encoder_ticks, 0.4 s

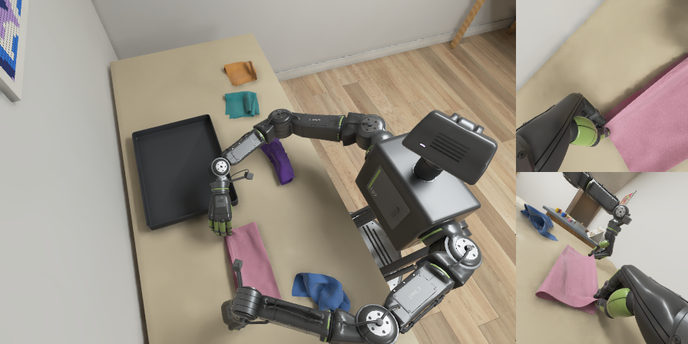R joints 70 42 -71 70 135 -53 -71, 585 -121 810, 12 48 -87, 23 84 50, 0, tips 13 40 125, 22 49 125, 4 47 126, -13 47 122, -27 49 110. L joints 97 19 -103 55 99 -75 29, 600 126 808, -46 1 -89, -88 11 46, 0, tips 15 -39 125, 20 -51 126, 3 -47 125, -13 -47 122, -28 -49 109. Torso joints 257. Base. Camera 618 275 1835, -18 -49 -85, -94 33 0
2845,2520,1239,2841,3583,1443,1238,0,13,40,125,22,49,125,4,47,126,-13,47,122,-27,49,110,3154,2261,877,2671,3177,1189,2383,0,15,-39,125,20,-51,126,3,-47,125,-13,-47,122,-28,-49,109,257,0,0,2048

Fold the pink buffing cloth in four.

2839,2516,1243,2831,3583,1443,1233,0,17,60,117,20,37,121,5,41,123,-13,48,122,-27,49,110,3143,2257,881,2656,3178,1192,2366,0,17,-59,117,19,-39,122,4,-42,123,-13,-47,122,-28,-49,109,257,0,0,2048
